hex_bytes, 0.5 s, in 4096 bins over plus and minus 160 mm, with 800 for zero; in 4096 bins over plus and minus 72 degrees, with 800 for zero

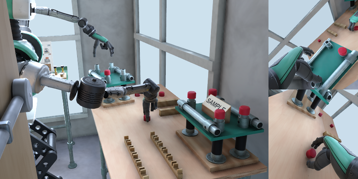R 50 546 1199, 0 100 0, -1 0 100, 53, tips 15 13 124, 24 80 125, 7 81 125, -10 40 66, -21 39 60. L -200 284 1548, 0 100 1, -99 0 -14, 87, tips 15 4 124, 24 -98 125, 6 -98 125, -10 -41 66, -21 -39 59. Base. Camera 566, -1 32 95, 100 3 0

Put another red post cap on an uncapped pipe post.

80080180D8008008009037FF8438017FE7BD8008017C8801800800800800800800800800800800800800156800800800800800800800800800800800800800800800800800800
